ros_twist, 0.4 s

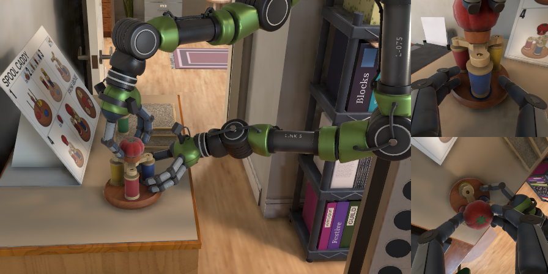R 548 278 1116, -11 -21 -97, -52 -82 24, 45, tips 0 -34 146, 12 27 145, -12 29 145. L 523 255 1019, 70 64 -32, 64 -76 -11, 67, tips 0 42 146, 12 -42 146, -12 -42 146. Base. Camera 266 1151 1629, 12 -87 -47, -99 -16 5

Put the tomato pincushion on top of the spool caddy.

right_twist: {linear: {x: -0.002, y: 0.000, z: -0.001}, angular: {x: -0.01, y: 0.01, z: 0.13}}
right_gripper: {position: 0.050}
right_thumb: {thumb_x: 0.000, thumb_y: -0.048, thumb_z: 0.010}
right_index: {index_x: 0.000, index_y: 0.026, index_z: 0.004}
right_middle: {middle_x: 0.000, middle_y: 0.026, middle_z: 0.003}
left_twist: {linear: {x: 0.000, y: 0.000, z: 0.000}, angular: {x: 0.00, y: 0.00, z: 0.00}}
left_gripper: {position: 0.079}
left_thumb: {thumb_x: 0.000, thumb_y: 0.000, thumb_z: 0.000}
left_index: {index_x: 0.000, index_y: 0.000, index_z: 0.000}
left_middle: {middle_x: 0.000, middle_y: 0.000, middle_z: 0.000}
cmd_vel: {linear: {x: 0.000, y: 0.000}, angular: {z: 0.000}}
